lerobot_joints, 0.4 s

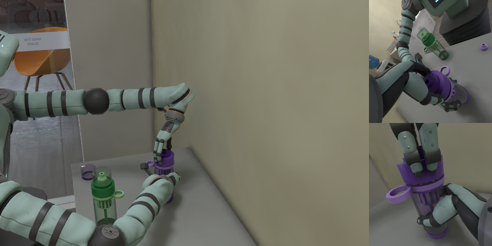R joints 67 43 -64 89 -108 24 -129, 572 28 878, -19 81 -55, 97 23 0, 51, tips 13 9 104, 18 71 105, 4 74 105. L joints 98 18 -50 29 155 -134 -47, 578 20 979, 0 0 -100, 69 73 0, 58, tips 12 -5 104, 19 -76 105, 4 -76 105. Torso joints 197. Base. Camera 302 -1028 1606, 28 86 -43, 95 -31 1
{"right_j1.pos": 66.9, "right_j2.pos": 42.5, "right_j3.pos": -63.6, "right_j4.pos": 88.6, "right_j5.pos": -107.5, "right_j6.pos": 24.1, "right_j7.pos": -128.7, "right_grip.pos": 63, "right_thumb_x.pos": 13.3, "right_thumb_y.pos": 9.3, "right_thumb_z.pos": 104.0, "right_index_x.pos": 17.9, "right_index_y.pos": 71.0, "right_index_z.pos": 104.9, "right_middle_x.pos": 3.7, "right_middle_y.pos": 74.2, "right_middle_z.pos": 104.9, "left_j1.pos": 98.5, "left_j2.pos": 17.5, "left_j3.pos": -50.2, "left_j4.pos": 28.8, "left_j5.pos": 155.3, "left_j6.pos": -133.6, "left_j7.pos": -47.1, "left_grip.pos": 72, "left_thumb_x.pos": 12.3, "left_thumb_y.pos": -5.3, "left_thumb_z.pos": 104.4, "left_index_x.pos": 18.8, "left_index_y.pos": -76.3, "left_index_z.pos": 105.4, "left_middle_x.pos": 3.7, "left_middle_y.pos": -76.3, "left_middle_z.pos": 105.1, "t1.pos": 197.4, "forward.pos": 0.0, "left.pos": 0.0, "turn_left.pos": 0.0}

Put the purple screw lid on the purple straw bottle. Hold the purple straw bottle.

{"right_j1.pos": 66.7, "right_j2.pos": 42.3, "right_j3.pos": -63.7, "right_j4.pos": 88.5, "right_j5.pos": -108.0, "right_j6.pos": 23.9, "right_j7.pos": -128.6, "right_grip.pos": 44, "right_thumb_x.pos": 15.6, "right_thumb_y.pos": 58.4, "right_thumb_z.pos": 84.0, "right_index_x.pos": 16.7, "right_index_y.pos": 38.2, "right_index_z.pos": 96.7, "right_middle_x.pos": 4.1, "right_middle_y.pos": 54.7, "right_middle_z.pos": 101.1, "left_j1.pos": 98.7, "left_j2.pos": 17.0, "left_j3.pos": -50.2, "left_j4.pos": 27.2, "left_j5.pos": 155.1, "left_j6.pos": -134.0, "left_j7.pos": -48.1, "left_grip.pos": 78, "left_thumb_x.pos": 12.2, "left_thumb_y.pos": -2.9, "left_thumb_z.pos": 104.4, "left_index_x.pos": 19.1, "left_index_y.pos": -79.2, "left_index_z.pos": 105.6, "left_middle_x.pos": 3.7, "left_middle_y.pos": -78.0, "left_middle_z.pos": 105.2, "t1.pos": 197.1, "forward.pos": 0.2, "left.pos": 0.0, "turn_left.pos": 0.0}
